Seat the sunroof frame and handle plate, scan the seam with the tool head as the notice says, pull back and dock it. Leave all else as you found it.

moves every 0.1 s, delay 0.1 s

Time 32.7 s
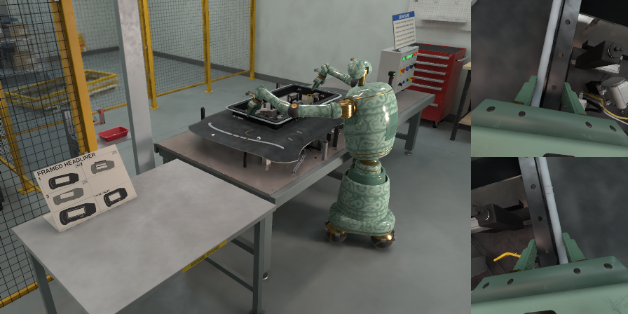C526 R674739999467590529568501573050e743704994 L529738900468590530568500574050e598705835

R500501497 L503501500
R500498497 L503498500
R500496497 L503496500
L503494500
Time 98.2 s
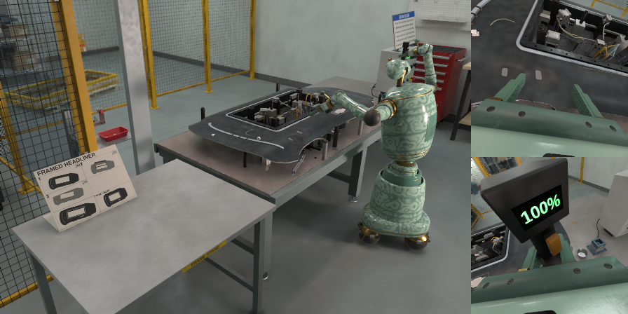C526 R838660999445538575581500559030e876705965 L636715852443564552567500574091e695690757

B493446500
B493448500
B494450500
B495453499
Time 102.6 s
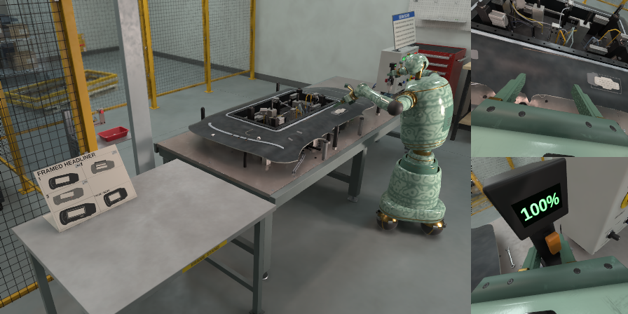C526 R862725999471539587595500532030e908700999 L682715893443564552567500574091e744690799

hold
hold
hold
hold
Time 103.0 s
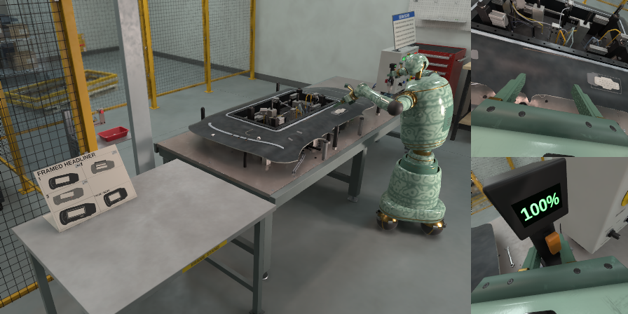C526 R862726999471540587595500531030e908700999 L682715893443564552567500574091e744690799

R500497498
R500500499501500501500
R501504499
R501507499502499500500
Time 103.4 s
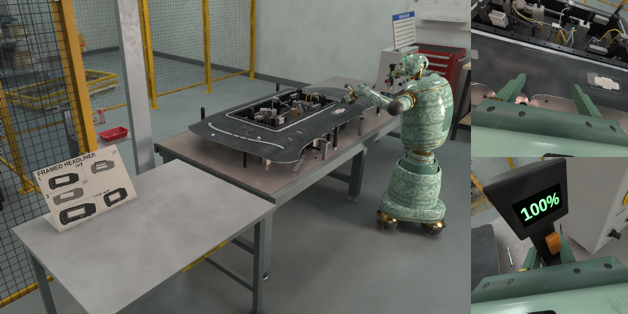C526 R862727999471539587595501532030e907700999 L682715893443564552567500574091e744690799

R500508498
R500510497
R500508497
R501506498
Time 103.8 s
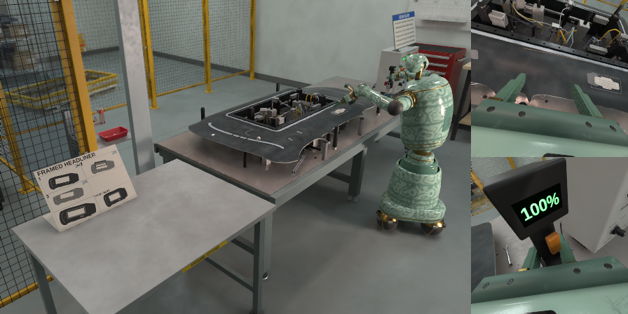C526 R862732999470537588595500532030e907701999 L682715893443564552567500574091e744690799

R501503498501500500500
R500501498
hold
hold
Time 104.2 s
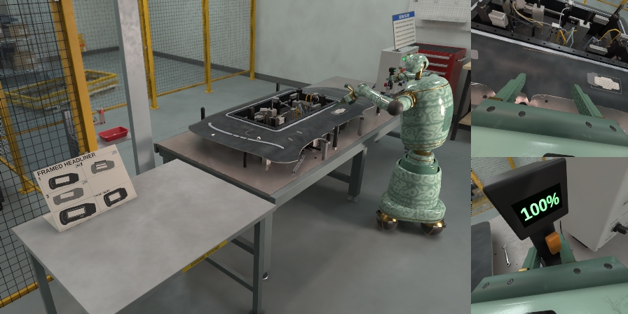C526 R862735999470537588595500532030e907702999 L682715893443564552567500574091e744690799

hold
R501497498
R501499498
R500502497
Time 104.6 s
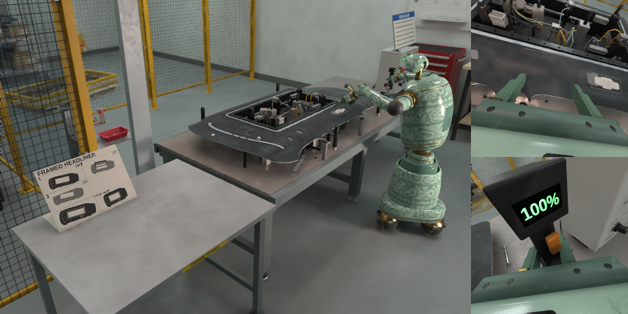C526 R862735999470537588595500532030e907702999 L682715893443564552567500574091e744690799

R500505497
R500507498
R500508498
R500508498
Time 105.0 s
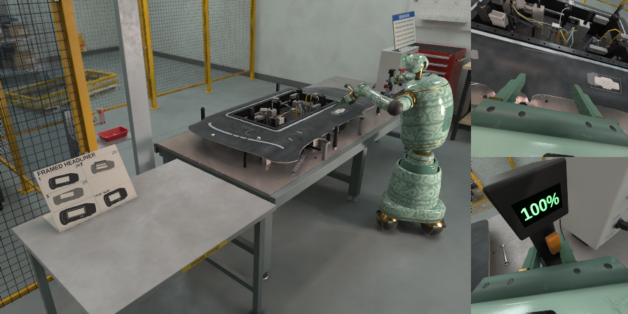C526 R862739999470536588595500532030e906703999 L682715893443564552567500574091e744690799

R500506497499500500500
R500503497
R500502498500500500540
R501500499501500500540
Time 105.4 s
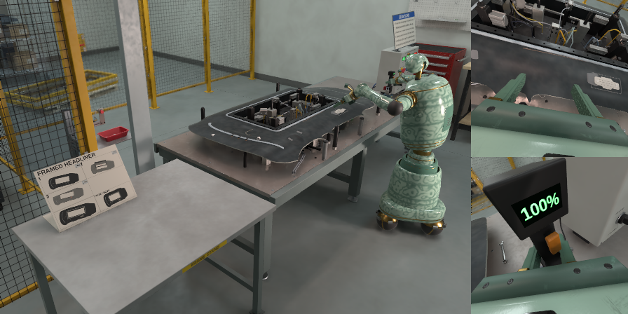C526 R862743999470537588595500532030e905704999 L682715893443564552567500574091e744690799

R501499498500500500540
R501502499500500500514
hold
hold
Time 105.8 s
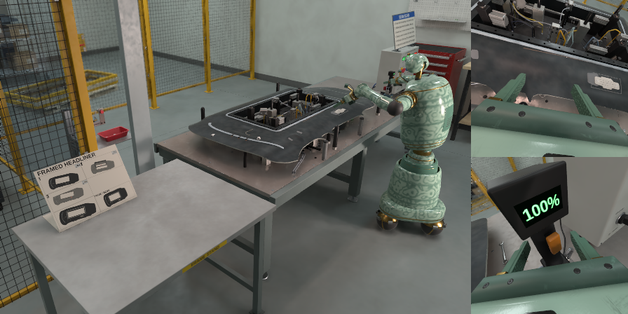C526 R862743999470536588595500532080e905704999 L682715893443564552567500574091e744690799

hold
hold
hold
hold
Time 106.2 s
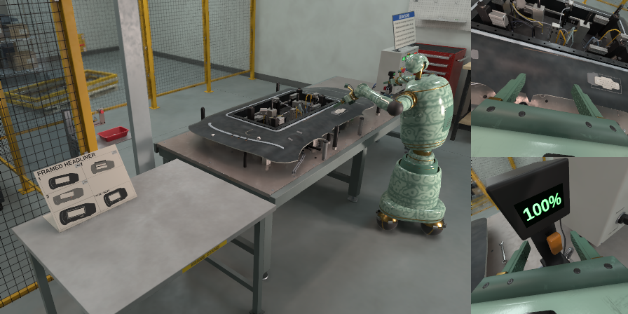C526 R862743999470536588595500532080e905704999 L682715893443564552567500574091e744690800

hold
R501500501
hold
hold
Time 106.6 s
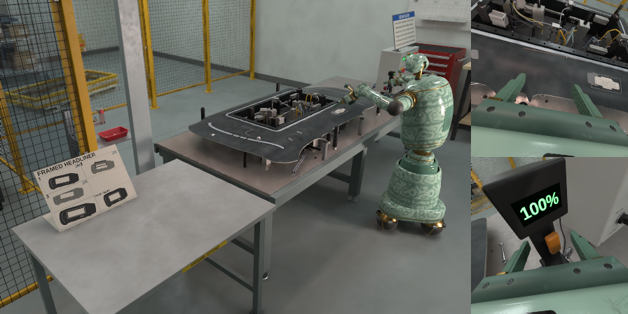C526 R862743999470536588595500532080e905704999 L682715893443564552567500574091e744690800

hold
hold
R502498495
R504496490
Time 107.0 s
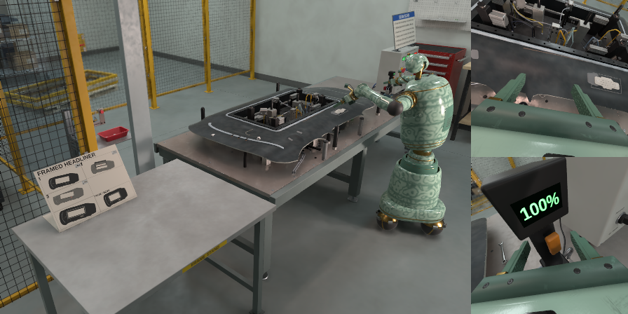C526 R862743999470536588595500532080e905704999 L682715893443564552567500574091e744690800

R507492482
R508489473
R507486466499500500500
R504484461498499500500
